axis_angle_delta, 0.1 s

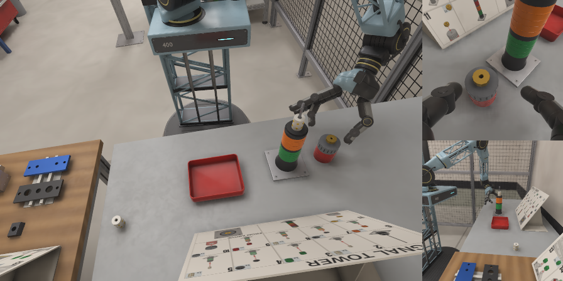R 496 438 96, 57 -50 -64, -66 -75 0, 86, tips 0 -57 176, 30 118 163, 0 53 178, -30 115 165. Camera 941 136 664, -60 -8 -80, 1 100 -10

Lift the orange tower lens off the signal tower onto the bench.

position: 0.5 -3.9 4.8; rotation: -0.37 0.38 -0.85 0.3; gripper: 10.7; thumb: 0.0 -1.1 0.0; index: 0.0 0.6 -0.5; middle: 0.0 1.1 0.0; ring: 0.0 0.9 -0.8
